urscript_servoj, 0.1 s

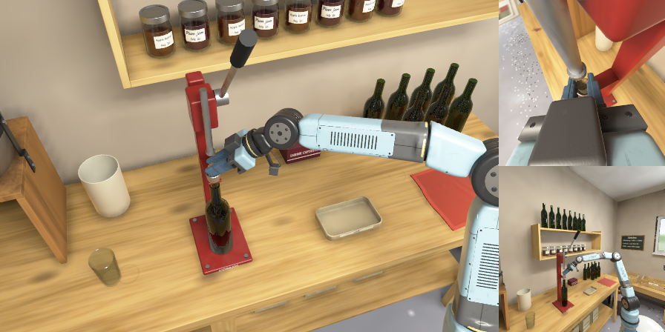R joints 75 26 81 94 -2 33 -31, 862 -85 386, 73 33 -60, 42 -91 1, 22. Camera 438 499 1148, 33 -60 -73, -89 -46 -2
servoj([1.3073, 0.4552, 1.4101, 1.6451, -0.0417, 0.5699, -0.5374])
rq_move(195)

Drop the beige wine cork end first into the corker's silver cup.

servoj([1.2902, 0.4563, 1.3927, 1.6381, -0.0458, 0.5859, -0.5289])
rq_move(154)
